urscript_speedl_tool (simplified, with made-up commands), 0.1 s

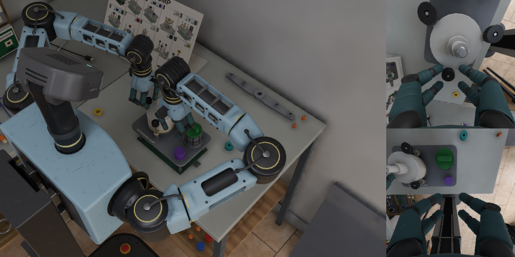R -53 970 716, 0 100 0, 73 0 -69, 29, tips 18 -22 131, 19 23 131, -19 23 131, -19 -23 131. L -158 1061 898, 0 100 0, -49 0 -87, 27, tips 18 22 131, 19 -21 131, -19 -22 131, -19 22 131. Base. Camera 1230, 0 81 59, 100 0 0

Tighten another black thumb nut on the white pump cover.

right: speedl(in_tool([0.001, -0.009, 0.000, 0.00, 0.00, 0.00]), a=5)
right: rq_move(188)
right: set_thumb([0.000, 0.000, 0.000])
right: set_index([0.000, 0.000, 0.000])
right: set_middle([0.000, 0.000, 0.000])
right: set_ring([0.000, 0.000, 0.000])
left: speedl(in_tool([-0.016, 0.005, 0.000, -0.03, -0.02, -0.61]), a=5)
left: rq_move(190)
left: set_thumb([0.000, 0.000, 0.000])
left: set_index([0.000, -0.015, 0.001])
left: set_middle([0.000, 0.000, 0.000])
left: set_ring([0.000, 0.000, 0.000])
set_base([0.000, 0.000, 0.00])
